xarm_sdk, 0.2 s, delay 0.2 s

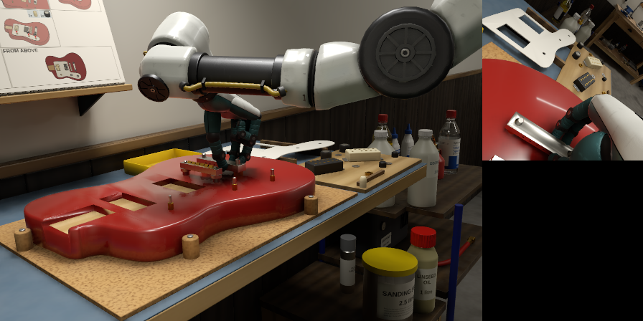R 550 -267 72, 0 0 -100, -34 -94 0, 15, tips 15 32 124, 24 61 126, 6 62 125, -10 43 56, -22 41 51. Base. Camera 221 414 258, 40 -89 -24, -91 -40 -4
arm.set_servo_cartesian([550.3, -266.7, 72.4, 180.0, -0.3, -19.7])
arm.set_gripper_position(131)
arm.move_thumb(15.4, 31.9, 124.4)
arm.move_index(24.2, 61.4, 125.7)
arm.move_middle(6.4, 62.0, 124.8)
arm.move_ring(-10.1, 42.9, 55.8)
arm.move_little(-21.8, 41.4, 50.7)
base.move(0.0, 0.0, 0.0)

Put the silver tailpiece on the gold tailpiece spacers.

arm.set_servo_cartesian([550.8, -266.8, 72.5, 180.0, -0.2, -19.7])
arm.set_gripper_position(123)
arm.move_thumb(14.8, 30.8, 124.4)
arm.move_index(24.2, 61.9, 125.8)
arm.move_middle(6.3, 62.5, 124.9)
arm.move_ring(-10.4, 42.3, 56.0)
arm.move_little(-21.1, 40.5, 51.3)
base.move(-0.1, -0.1, 0.0)
